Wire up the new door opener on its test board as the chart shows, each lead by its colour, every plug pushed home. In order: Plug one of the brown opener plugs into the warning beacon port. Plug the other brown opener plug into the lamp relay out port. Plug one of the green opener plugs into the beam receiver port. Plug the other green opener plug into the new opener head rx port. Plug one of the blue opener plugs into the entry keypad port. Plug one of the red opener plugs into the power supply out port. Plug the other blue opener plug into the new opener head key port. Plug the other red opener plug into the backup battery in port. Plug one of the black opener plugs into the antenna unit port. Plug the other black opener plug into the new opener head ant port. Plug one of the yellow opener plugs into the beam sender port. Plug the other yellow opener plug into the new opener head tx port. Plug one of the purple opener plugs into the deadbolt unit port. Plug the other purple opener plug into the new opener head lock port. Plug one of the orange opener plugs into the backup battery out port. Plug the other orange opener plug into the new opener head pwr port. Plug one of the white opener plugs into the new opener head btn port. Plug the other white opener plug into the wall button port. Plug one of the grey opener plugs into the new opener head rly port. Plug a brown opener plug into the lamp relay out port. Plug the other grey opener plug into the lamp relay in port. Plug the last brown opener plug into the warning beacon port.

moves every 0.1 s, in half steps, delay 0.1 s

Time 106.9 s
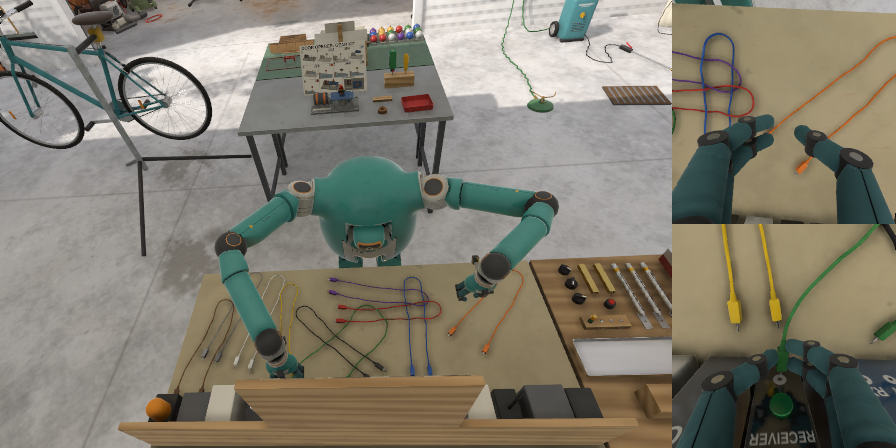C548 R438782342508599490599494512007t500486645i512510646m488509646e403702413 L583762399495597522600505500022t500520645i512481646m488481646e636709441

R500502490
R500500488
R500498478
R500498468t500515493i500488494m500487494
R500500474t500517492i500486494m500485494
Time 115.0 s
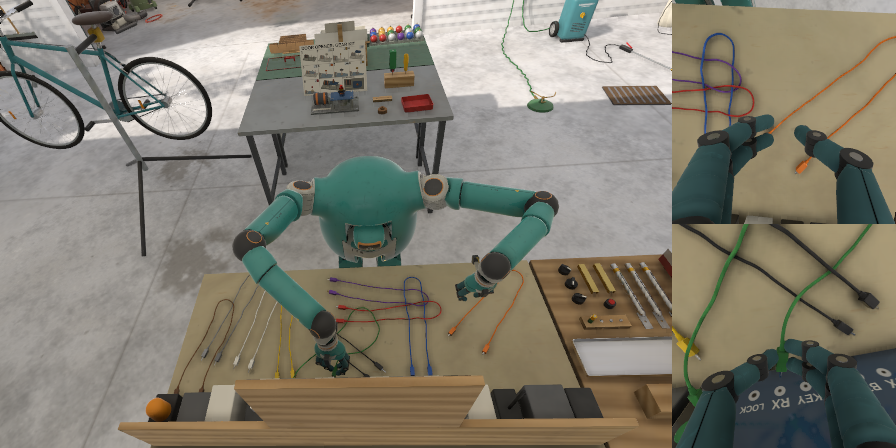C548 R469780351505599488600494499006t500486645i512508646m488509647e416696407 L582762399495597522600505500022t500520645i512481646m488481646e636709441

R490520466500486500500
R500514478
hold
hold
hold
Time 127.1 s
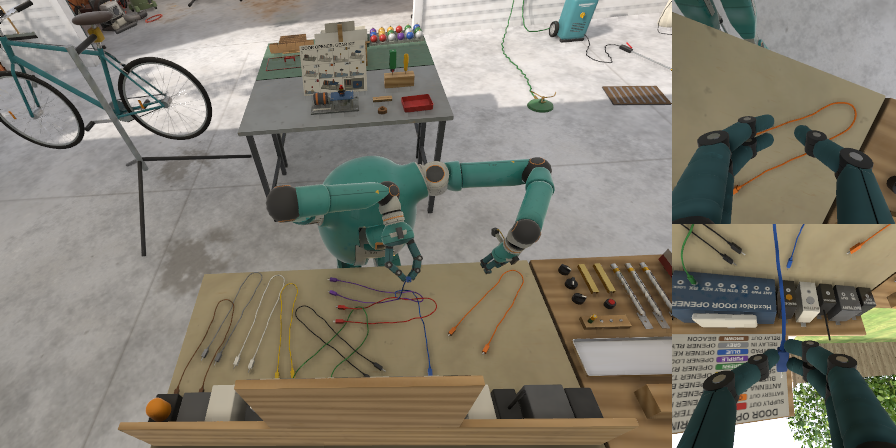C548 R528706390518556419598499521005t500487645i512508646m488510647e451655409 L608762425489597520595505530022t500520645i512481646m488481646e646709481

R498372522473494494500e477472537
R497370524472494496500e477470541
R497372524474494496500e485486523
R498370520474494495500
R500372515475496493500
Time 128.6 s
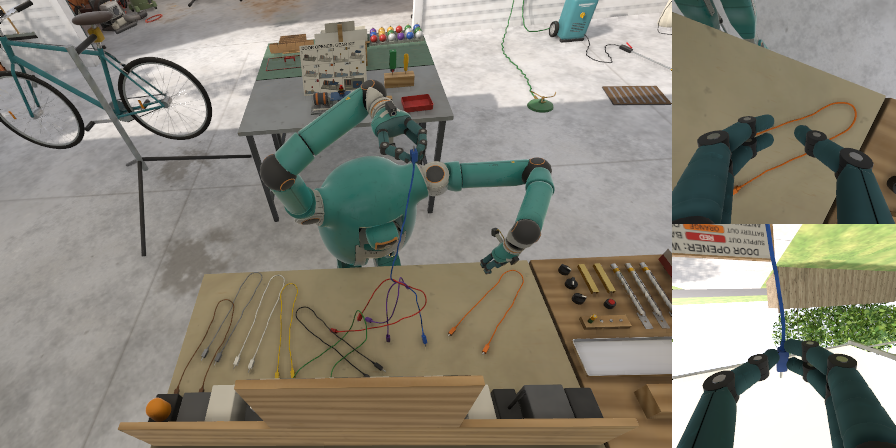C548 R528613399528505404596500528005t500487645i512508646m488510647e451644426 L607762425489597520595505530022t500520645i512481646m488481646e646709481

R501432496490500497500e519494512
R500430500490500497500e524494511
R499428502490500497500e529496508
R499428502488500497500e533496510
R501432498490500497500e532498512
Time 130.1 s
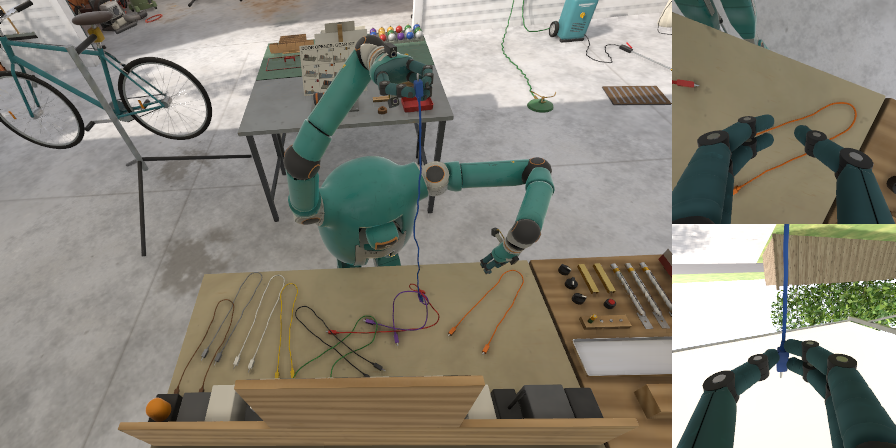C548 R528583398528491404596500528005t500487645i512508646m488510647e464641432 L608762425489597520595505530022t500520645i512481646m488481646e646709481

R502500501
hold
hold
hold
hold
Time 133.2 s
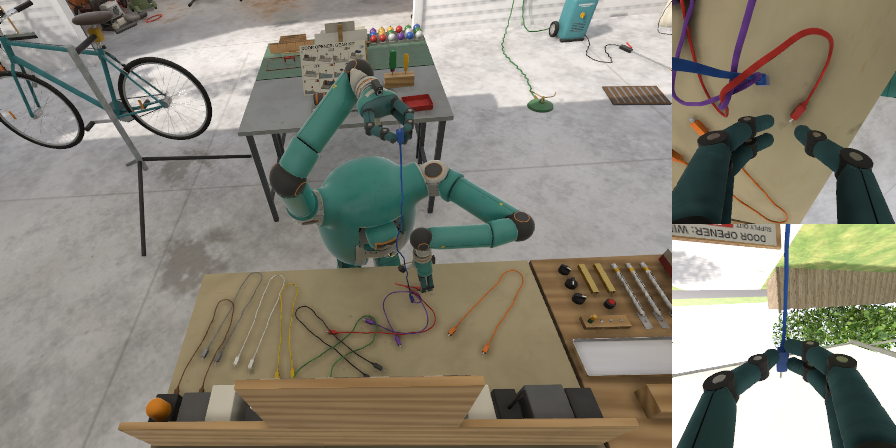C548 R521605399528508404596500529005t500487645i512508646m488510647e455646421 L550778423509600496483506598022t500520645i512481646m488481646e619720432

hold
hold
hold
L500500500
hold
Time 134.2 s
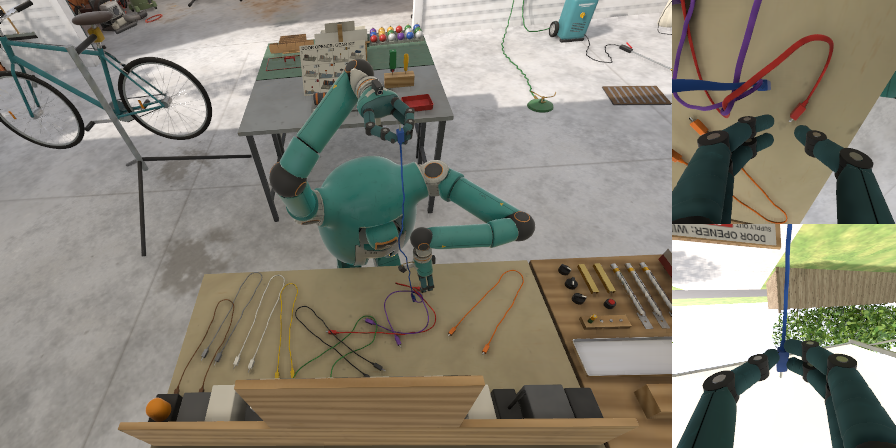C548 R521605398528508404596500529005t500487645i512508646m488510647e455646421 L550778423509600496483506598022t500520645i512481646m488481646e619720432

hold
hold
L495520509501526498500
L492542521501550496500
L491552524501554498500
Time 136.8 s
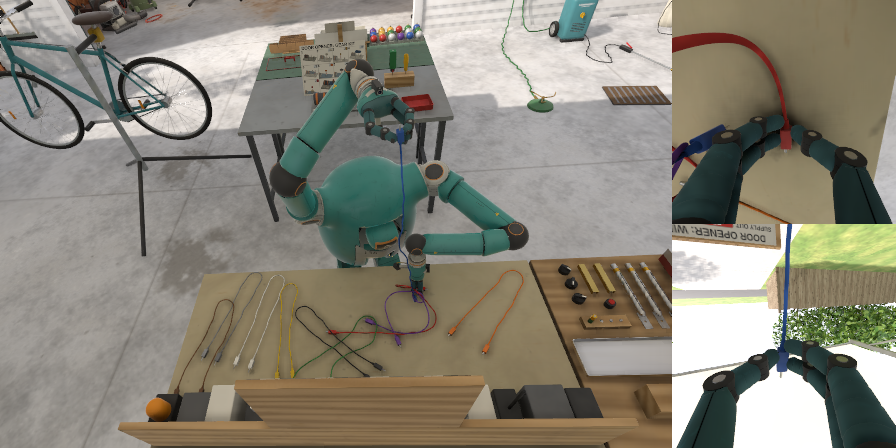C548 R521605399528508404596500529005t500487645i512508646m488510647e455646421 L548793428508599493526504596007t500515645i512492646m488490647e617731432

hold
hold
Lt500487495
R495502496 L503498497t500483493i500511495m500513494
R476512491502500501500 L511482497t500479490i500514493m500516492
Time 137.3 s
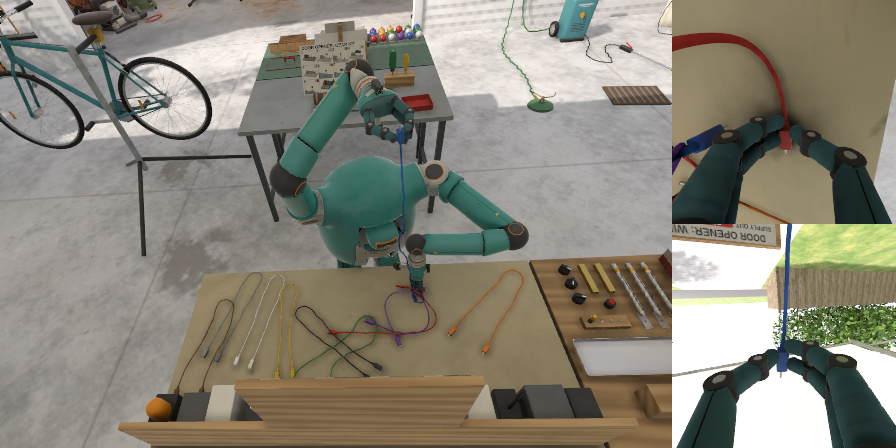C548 R520605399528508404596500529005t500487645i512508646m488510647e455646421 L548793428508599493526505596006t500514645i512492646m488490647e617730432

R449524481504500501500 L519466499m500517492
R422534473504500501500e427526470 L525456499
R401544467506502502500e409536469 L532458497
R392550464508502502500e400546473 L543464496500496500500
R390554461508504502500e386548491 L551472496
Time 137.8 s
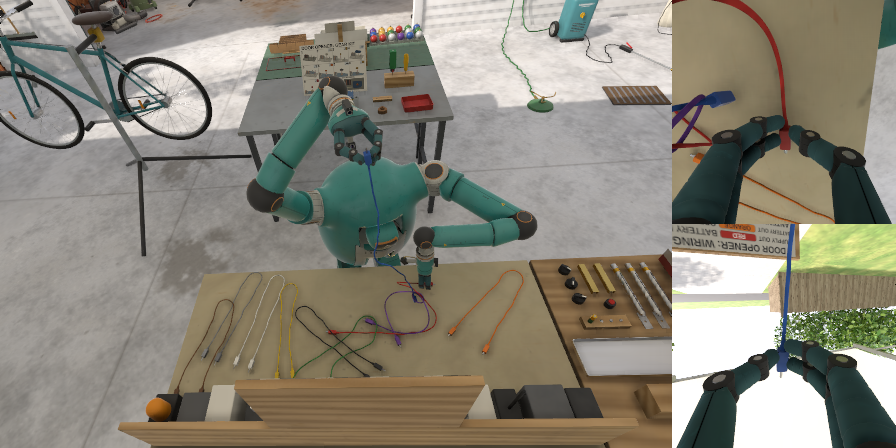C548 R498615391528513405596500528005t500487645i512508646m488510647e434655413 L556783427508599493525505597005t500513645i512492646m488490647e625722439

R390558463510506503500e387552502 L556478495500494500500
R390560470512508501500e400556506 L556480494500494500500
R394566471514512502500e406554520 L556480494502494501500
R397572474515516505500e411550534 L556480494502494501500
R397578480520518504500e421550535 L558480494500494500500
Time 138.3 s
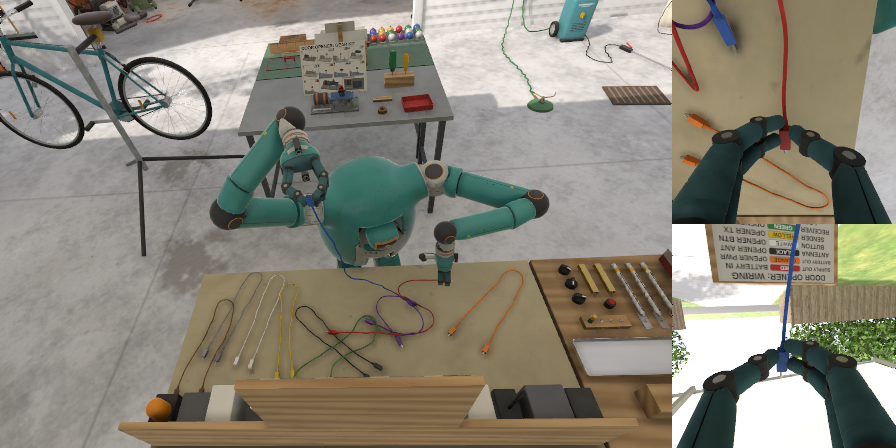C548 R468634382518523404598500519005t500487645i512508646m488510647e405670418 L572777426508599494519505598005t500513645i512493646m488490647e637715454

R403580484522522502500e434548533 L558480494500494500500
R405582484522524502500 L558482494500494500500
R407586483524526503500 L558484494500494500500
R406586485523526500500 L556484494500496500500
R406588487523528499500 L555486491500496500500
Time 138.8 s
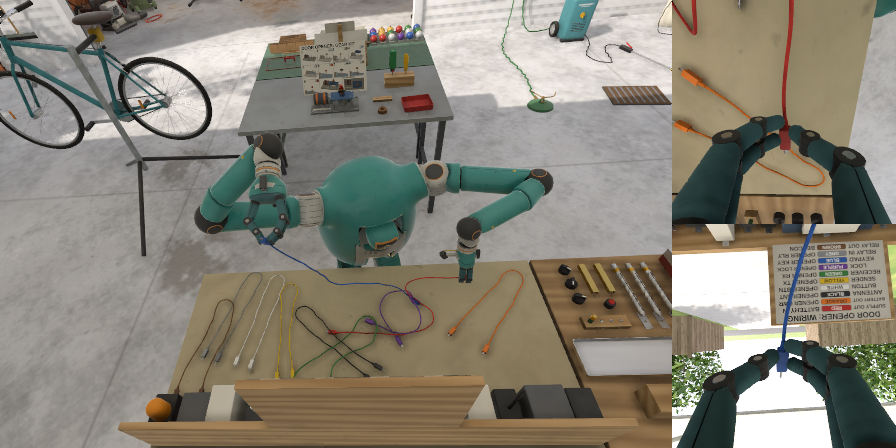C548 R440657378497543410600500496005t500487645i512508646m488510647e388684429 L588772424508599494514505599005t500513645i512493646m488490647e644709471

R409588492526530497500 L552490492
R414590495526530497500 L552494494
R416596500524532495500 L552494492500498500500
R421600506525536493500 L552494492
R426602511526538489500 L552498494
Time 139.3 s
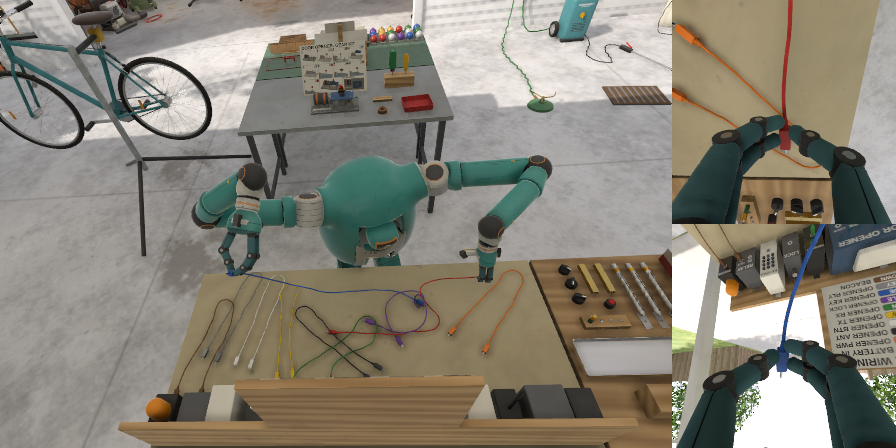C548 R415684378474563427594500466005t500487645i512508646m488510647e378695445 L603770422508600494512505599005t500513645i512493646m488490647e646706482

R429604515527538487500 L552498494
R432606518527540487500e493500573 L550498492
R435606523525540485500 L550498492
R437606523522540481500 L552498494
R436604521521540479500 L552496492
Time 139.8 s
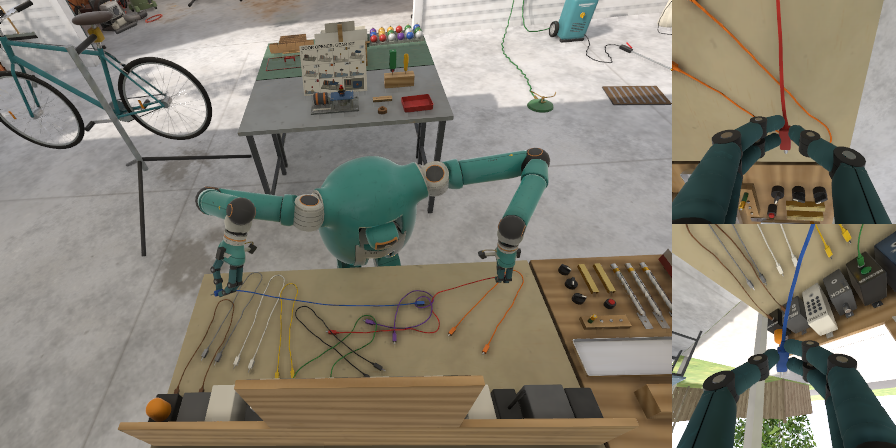C548 R396715384462582457574499433005t500487645i512508646m488510647e376696464 L617769420508600494512505599005t500513645i512493646m488490647e646704490

R440598520518538480500 L552498492
R449586518516534482500e500504521 L550498492500498500500
R460570515513528483500e499506512 L552498492
R467556513508524486500e501502511 L552498492
R469552512508522488500e502500509 L552498494
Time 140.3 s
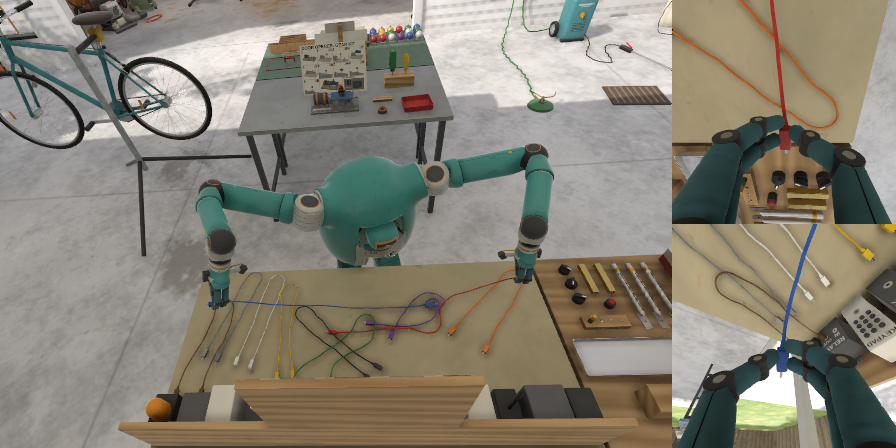C548 R383737389467592481550500414005t500487645i512508646m488510647e377697470 L631769418508600494511505599005t500513645i512493646m488490647e646703493

R469550512506522487500e500502506 L550496494
R469552512506524487500 L548498493
R471552512506524487500 L539498495
R471552512505522485500 L522500496
R471550512505522485500
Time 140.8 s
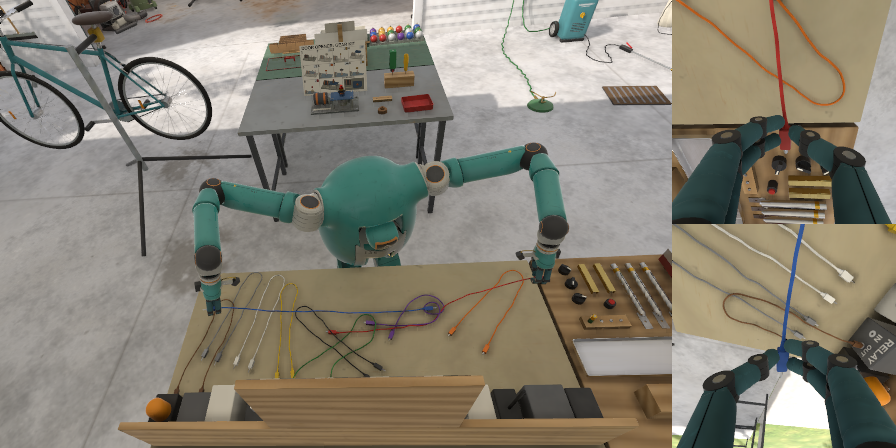C548 R375752393477597493530500405005t500487645i512508646m488510647e377697471 L642768417508600494511505599005t500513645i512493646m488490647e646703494

R471550514505524485500
R471550512502522486500e499510504
R473546513501520488500e497512503
R478538510501518490500
R488520505500510494500
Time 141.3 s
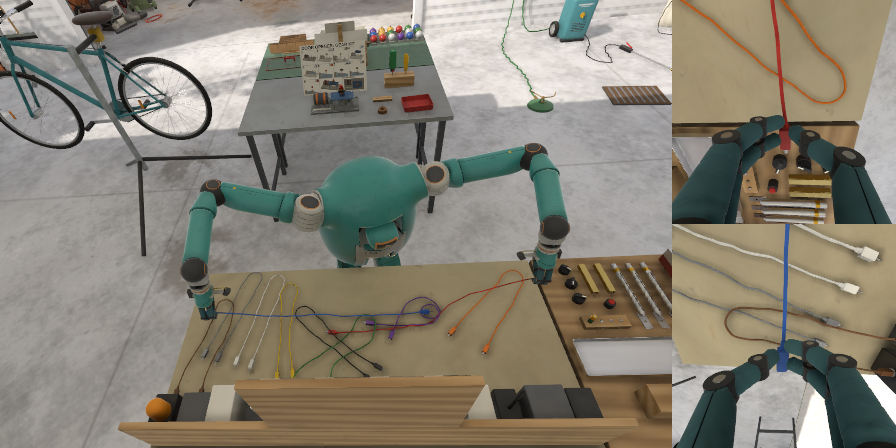C548 R368765396489599499510500400005t500487645i512508646m488510647e376699472 L642768417508599494512505599005t500513645i512493646m488490647e646703494

hold
hold
hold
hold
hold
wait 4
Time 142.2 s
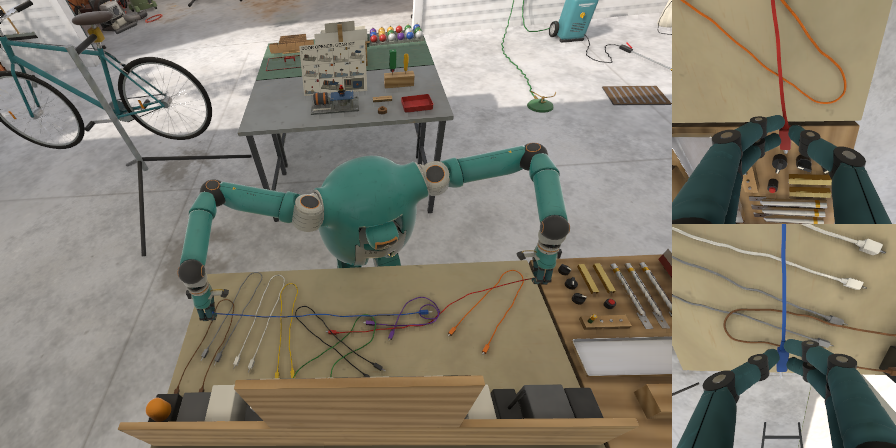C548 R367766397489599499509500400005t500487645i512508646m488510647e376699472 L642768417508599494511505599005t500513645i512492646m488490647e646703494

hold
hold
hold
hold
hold
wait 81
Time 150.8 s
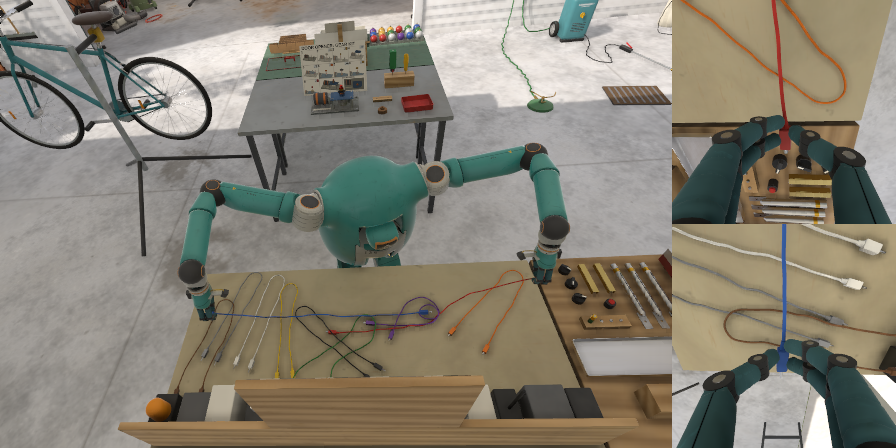C548 R367766397489599499509500400005t500487645i512508646m488510647e376699472 L642768417508600494511505599005t500513645i512492646m488490647e646703494

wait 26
B500499495
B499496483
B499493466
B498490451
B497487441
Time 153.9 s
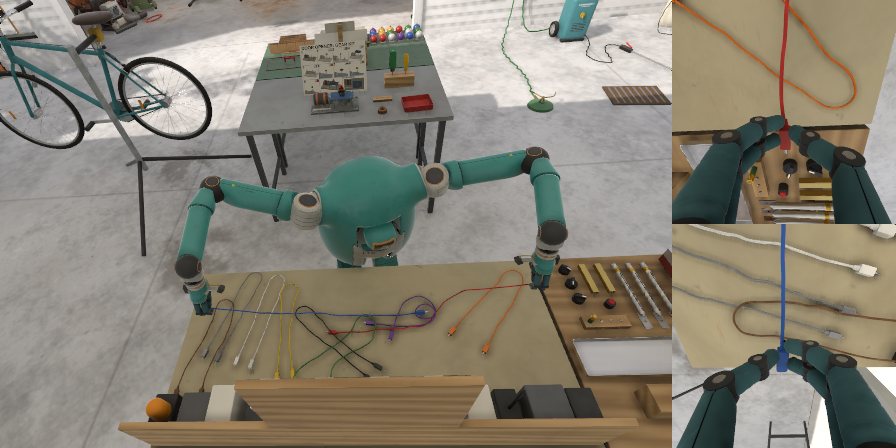C548 R359766407489599500501500400005t500487645i512508646m488510647e372699484 L635768407507600494519505598005t500513645i512493646m488490647e643703480

B497486438
B497488440
B498490449
B498492463
B499496480
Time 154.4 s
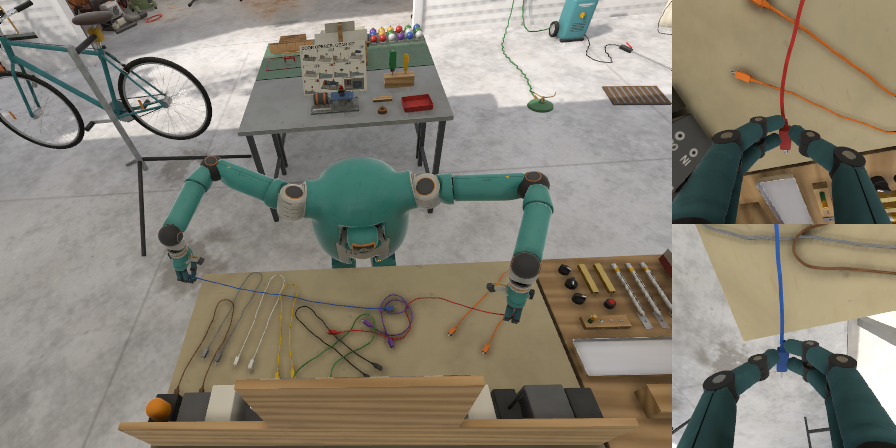C548 R337766441490599502480500402005t500487645i512508646m488510647e367699512 L606768381506600492539505592005t500513645i512493646m488490647e631703452

hold
hold
hold
hold
hold
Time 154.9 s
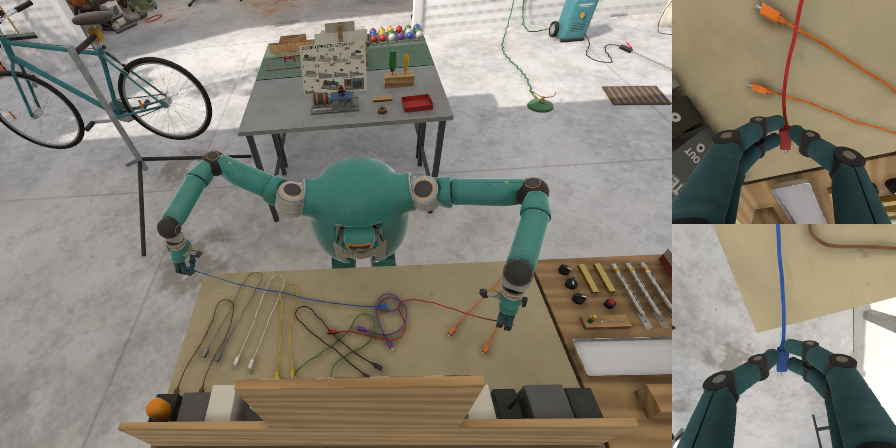C548 R336766444490599502478500403005t500487645i512508646m488510647e367699513 L604768379506600492541505591005t500513645i512493646m488490647e631703451

hold
hold
hold
hold
hold
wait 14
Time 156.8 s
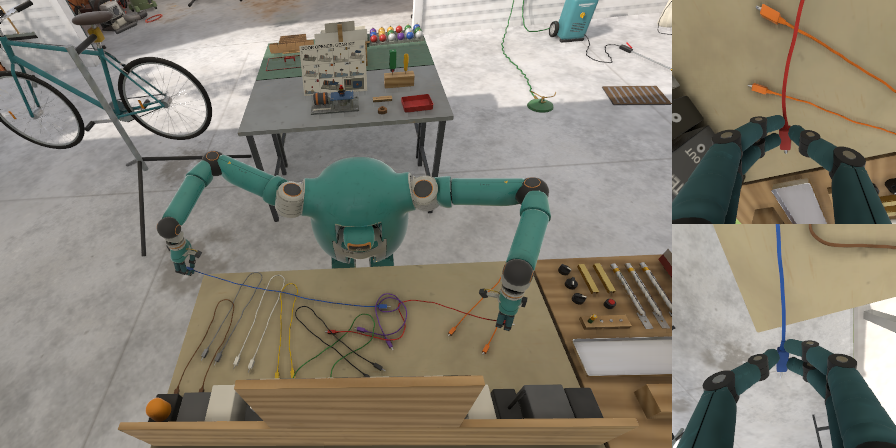C548 R336766444490599502478500403005t500487645i512508646m488510647e367699513 L604768379506600492541505591005t500513645i512493646m488490647e631703451

hold
hold
hold
hold
hold
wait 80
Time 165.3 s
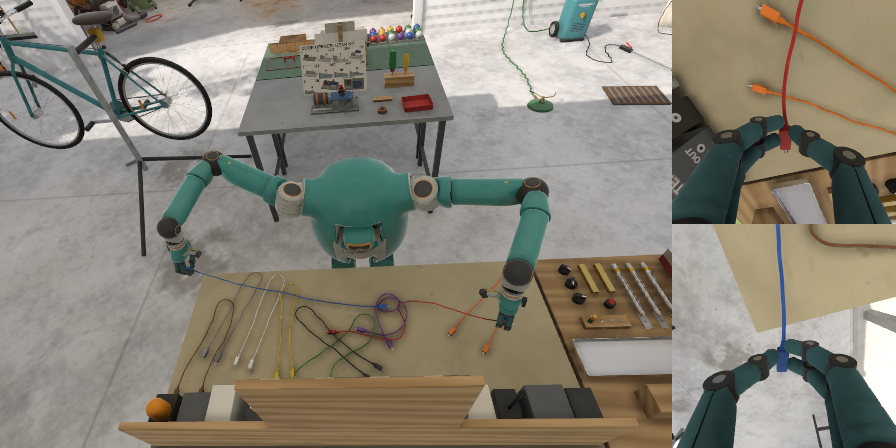C548 R336766444490599502478500403005t500487645i512508646m488510647e367699513 L604768379506600492541505591005t500513645i512492646m488490647e631703451

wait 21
L494474502498500498500
L486448506498502494500
L476432513494510484500
L464424519489520476500
L455424523483532468500
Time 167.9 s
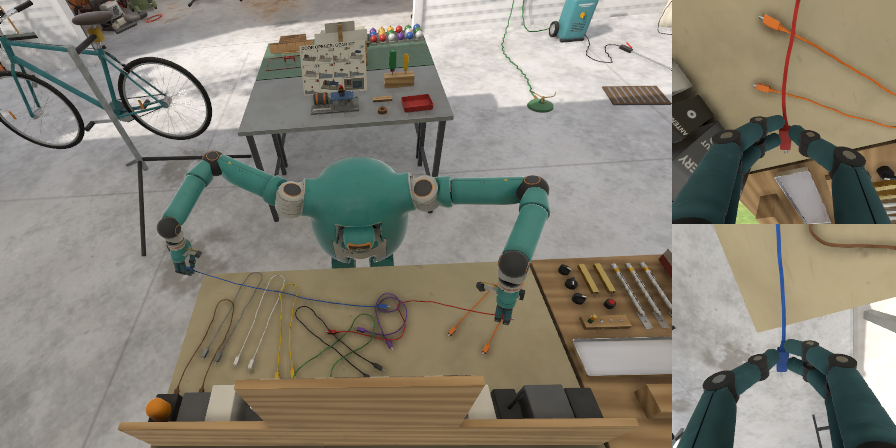C548 R336766444490599502478500403005t500487645i512508646m488510647e367699513 L600756381514598487547505588005t500513645i512492646m488490647e630700452

L451430527475542463500
L449438529471544461500
L453444527471542465500
L468458517479530478500
L484472508488518488500
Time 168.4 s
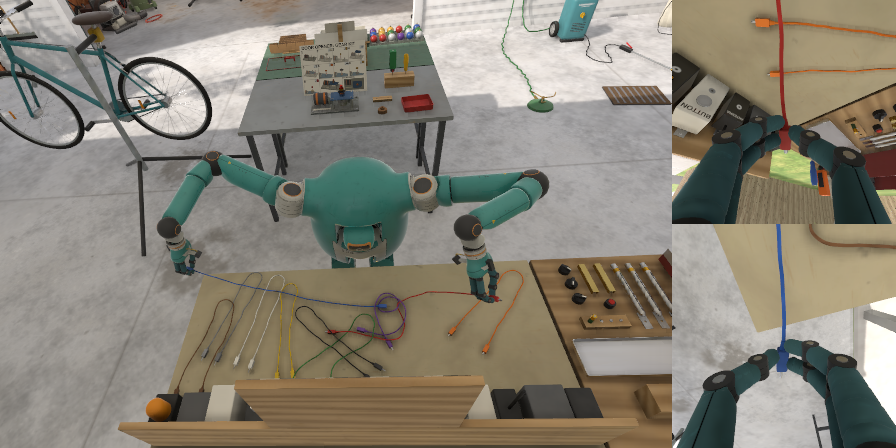C548 R335766444490599502478500403005t500487645i512508646m488510647e367699513 L587738387534583455577503563005t500513645i512492646m488490647e630696454

L490480504492512492500
L490480506492510494500
L490478506492510494500
L490478506492510494500
L490480504492510494500
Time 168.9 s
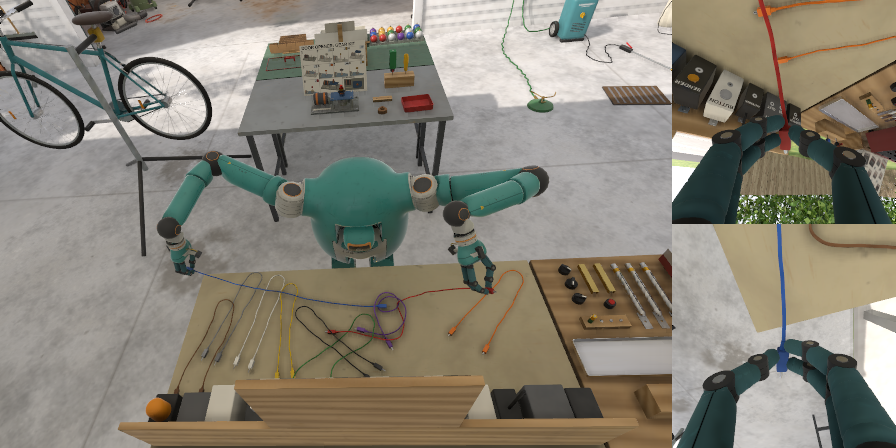C548 R336766444490599502478500403005t500487645i512508646m488510647e367699513 L584732388534576445584502554005t500513645i512492646m488490647e630695456

L490478504492512494500e502510500
L490476504490512494500e504526492
L490472506490510494500e506538480
L490464506490510494500e501556458
Re500500500 L492460504490510494500e497572444
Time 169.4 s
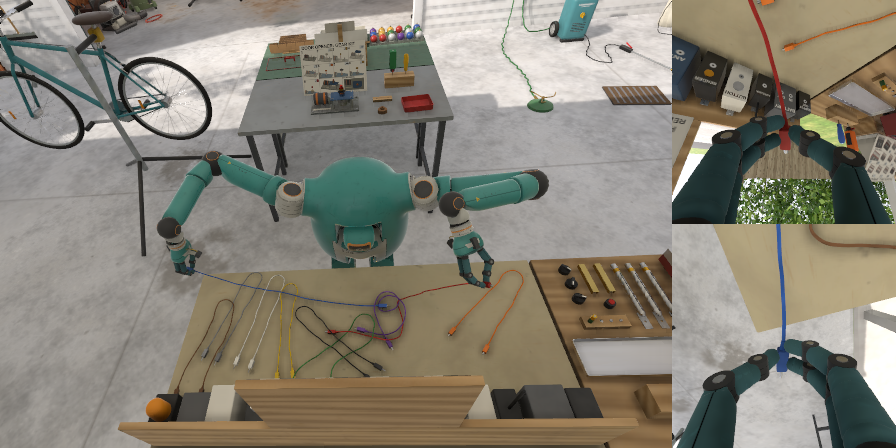C548 R336766444490599502478500403005t500487645i512508646m488510647e367699513 L581724390531569435590501544005t500513645i512492646m488490647e631703452

L496460502490510496500e491562446
L494460502490510496500e493528470
L492458504490512494500e496502490
L492452508488512494500e509460534
L492450508486510494500e514432570
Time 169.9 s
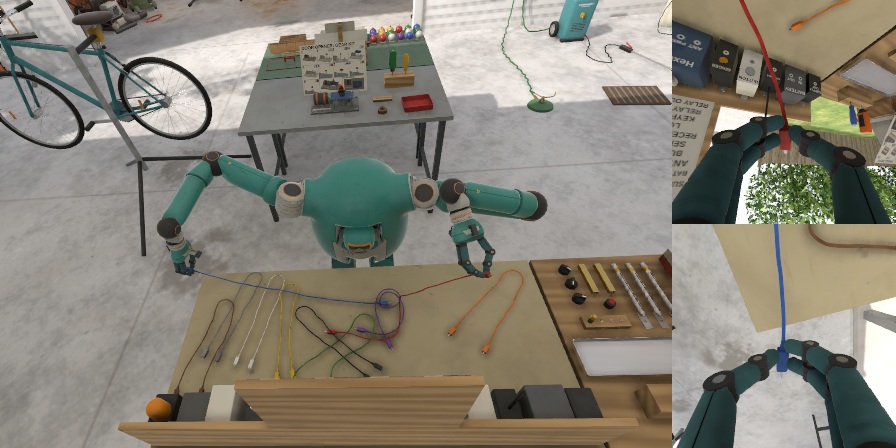C548 R336766444490599502478500403005t500487645i512508646m488510647e367698513 L579713390526561425594501534005t500513645i512492646m488490647e630708447

L492446508486510494500e510438568
L492440506488512496500e503456552
L490430504486516496500e501476532
L488402506480520494500e500486516
L486378510476524495500e498486508
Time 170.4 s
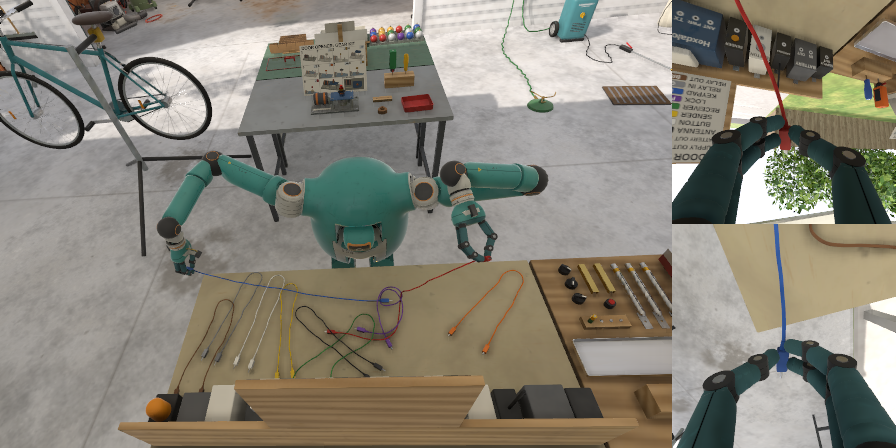C548 R336766444490599502478500403005t500487645i512508646m488510647e367699513 L576695392519549415598500522005t500513645i512492646m488490647e631696460

L486368510472526497500e494484504
L486372508472524497500e494484496
L490388506478518499500e487484470
L490400504480514498500
L492400502482510498500
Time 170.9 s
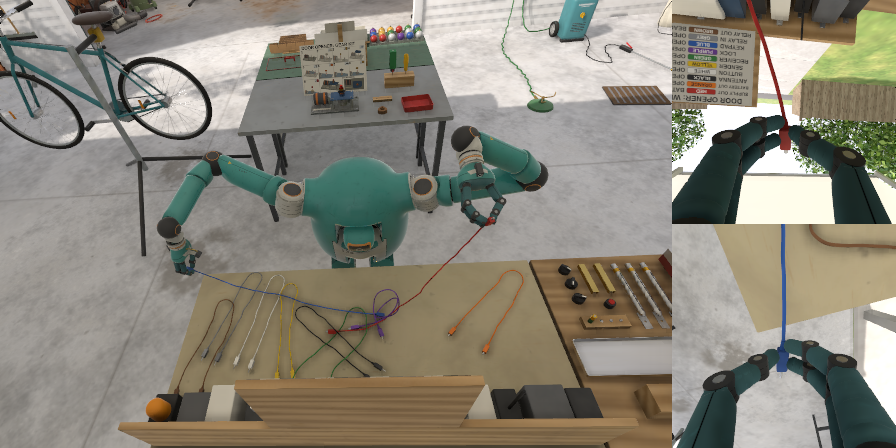C548 R336766444490599502478500403005t500487645i512508646m488510647e367699513 L573661394501528404600500502005t500513645i512492646m488490647e628692455

L496388502482506500500
L496384502482502500500e461452455
L498396502484500500500e465452473
L500410504486500500500e465458475
L500420502488500500500e467462479
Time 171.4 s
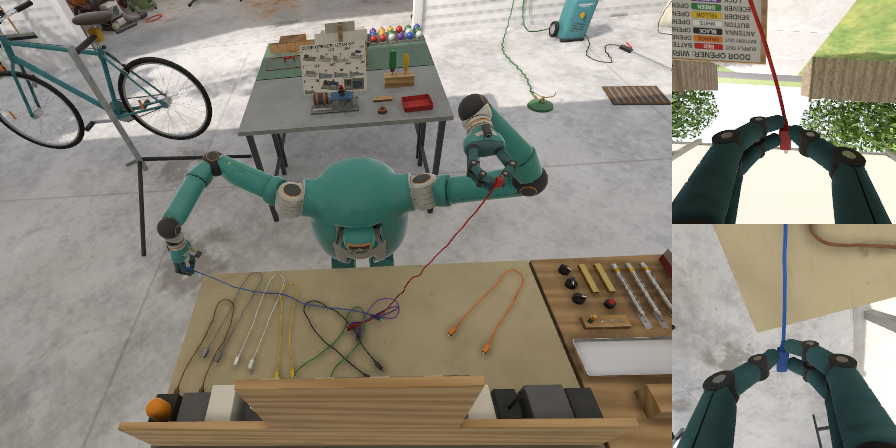C548 R335766444490599502478500403005t500487645i512508646m488510647e367699513 L572631394497513401600500497005t500513645i512492646m488490647e618680442

L500430498490498500500
L500428502490500500500
L500430502490500500500
L500428502488500500500
L500428500488500500500
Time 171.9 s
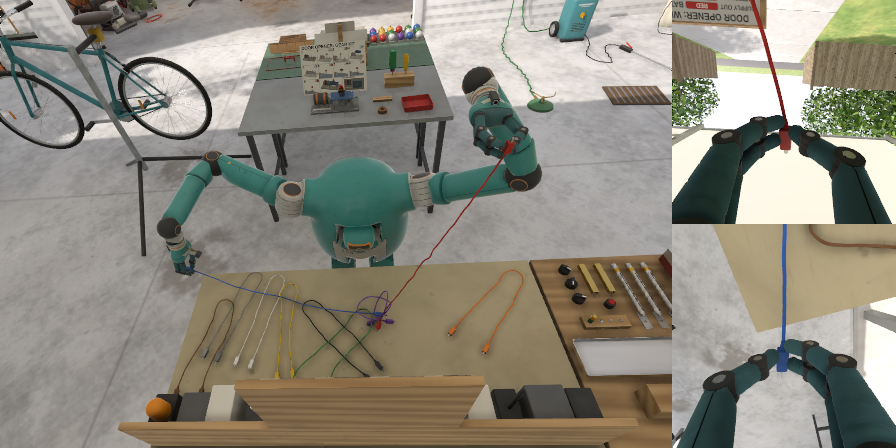C548 R336766444490599502478500403005t500487645i512508646m488510647e367699513 L572611394497505400600500497005t500513645i512492646m488490647e609670439

L500428500490500500500
L500430500490498500500
L500430502488498500500
L498432502490500500500
L500438502492500500500
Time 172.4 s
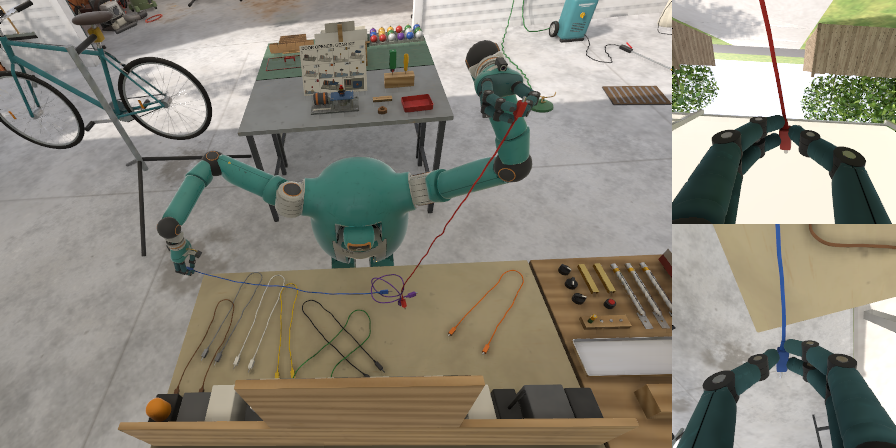C548 R336766444490599502478500403005t500487645i512508646m488510647e367699513 L572591394498495400600500498005t500513645i512492646m488490647e599660439

L500454500492500500500
L500478500
hold
hold
L500500500
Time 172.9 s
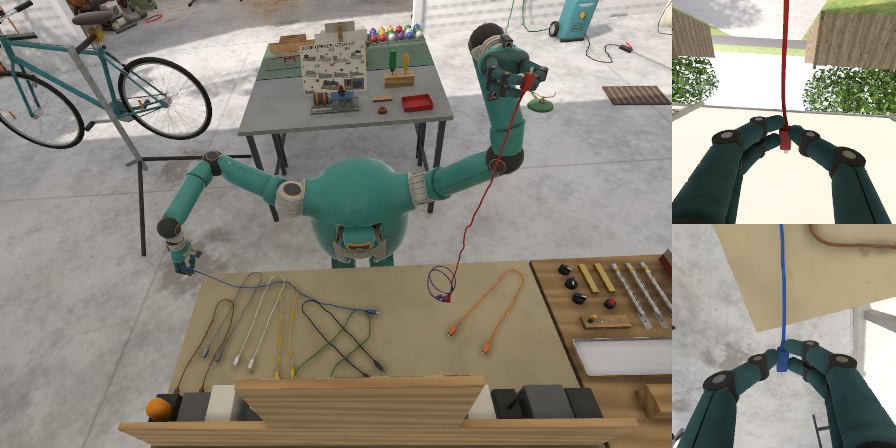C548 R336766444490599502478500403005t500487645i512508646m488510647e367699513 L572583394497492400600500497005t500513645i512492646m488490647e596657440

hold
hold
L500500500
hold
hold
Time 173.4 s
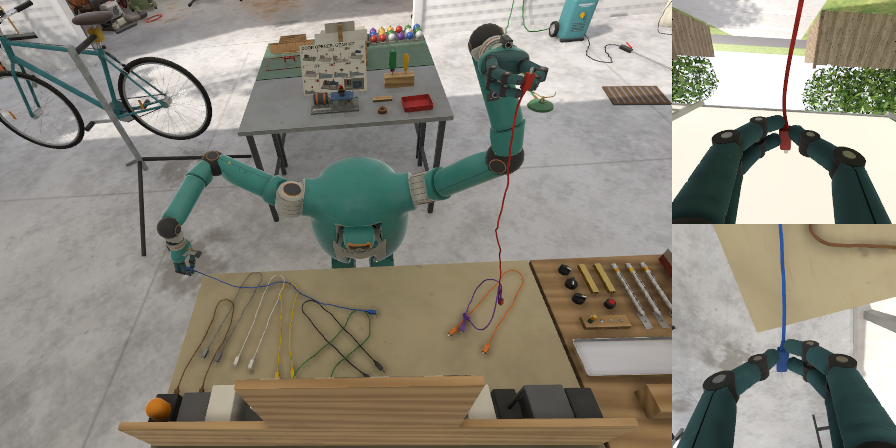C548 R336766444490599502478500403005t500487645i512508646m488510647e367699513 L572583394497492400600500497005t500513645i512492646m488490647e596657440

hold
hold
hold
hold
hold
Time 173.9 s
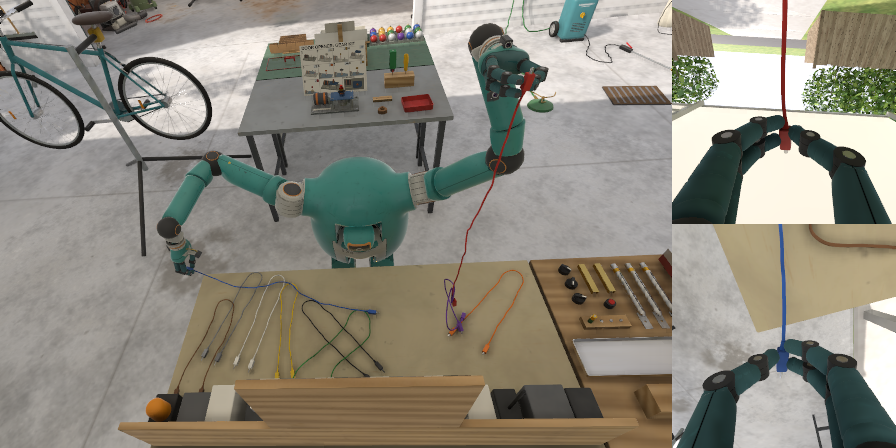C548 R336766444490599502478500403005t500487645i512508646m488510647e367699513 L572583394497492400600500497005t500513645i512492646m488490647e596657440

hold
hold
hold
hold
hold
